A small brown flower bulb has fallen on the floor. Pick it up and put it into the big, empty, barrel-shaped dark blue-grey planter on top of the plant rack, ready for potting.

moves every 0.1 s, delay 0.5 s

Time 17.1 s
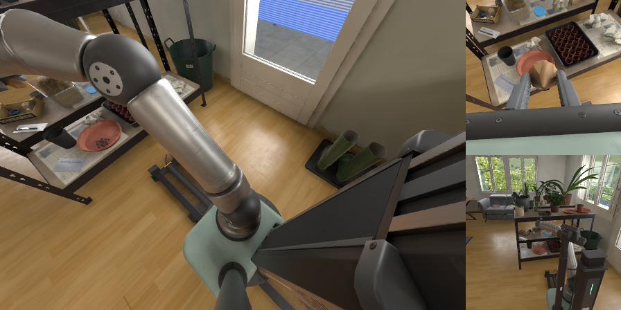C557 R339567361455561566583500556036e455536316

R500495500e502495501
R500492500e502490501
R500489500e501488500
R500486500e501486500
R500483500e501483500
R500480500e501480500
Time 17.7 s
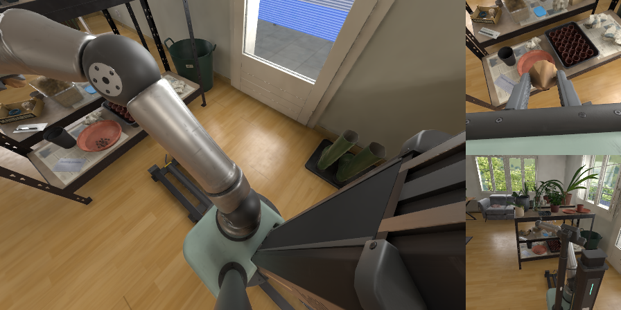C557 R339566362455560566583500556036e455536315

R500478500e501478500
R500475500e501478499
R500474500e501479499
R500476499e501479500
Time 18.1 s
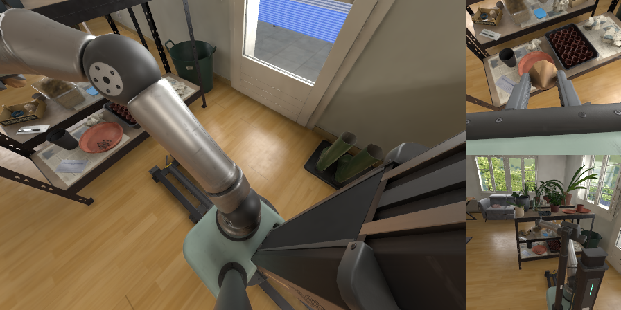C557 R339566361455560566583500556036e455536316

R500478500e501479500
R500479500e501479500
R500479500e501479500
R500479500e501479500
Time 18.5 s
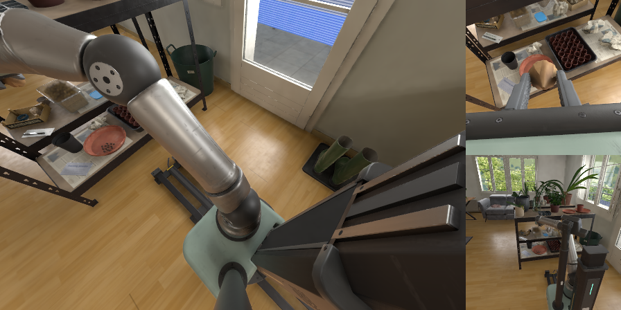C557 R339566362455560566583500556036e455536315

R500479500e501479500
R500479500e501479500
R500480500e501479500
R500479500e501479500
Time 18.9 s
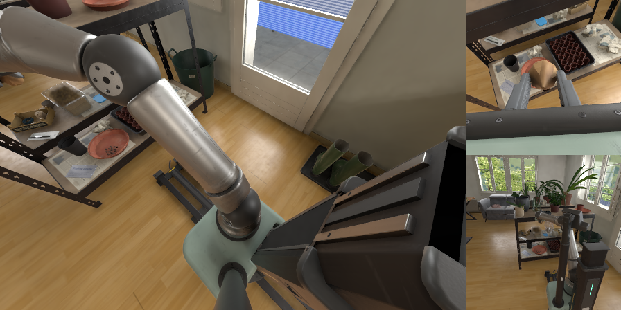C557 R339565361455560566583500556036e455536315

R500479500e501478500
R500479500e501478500
R500478500e501478500
R500477500e501478499
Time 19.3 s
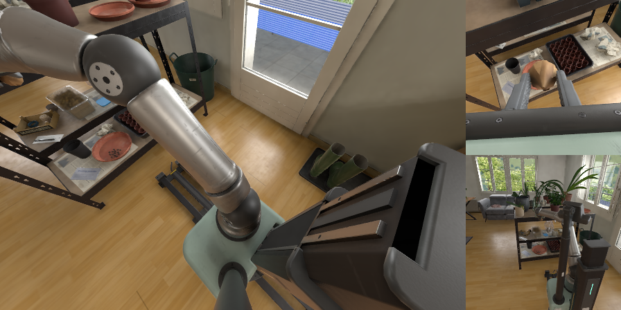C557 R339565361455560566583500556036e455536316

R500479500e501478499
R500478500e501478500
R500477500e501478500
R500479500e501478500
